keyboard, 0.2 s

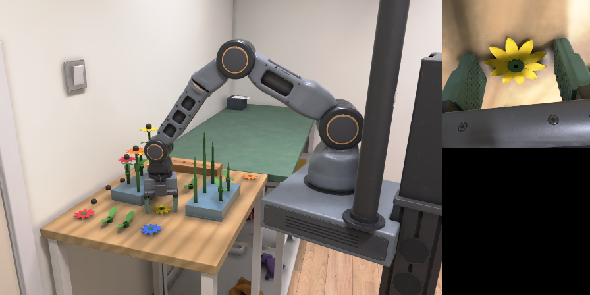R -176 530 1026, 0 100 0, 99 0 15, 70. Base. Camera 544, 0 31 95, 100 -1 0

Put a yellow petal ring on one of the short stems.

> x18
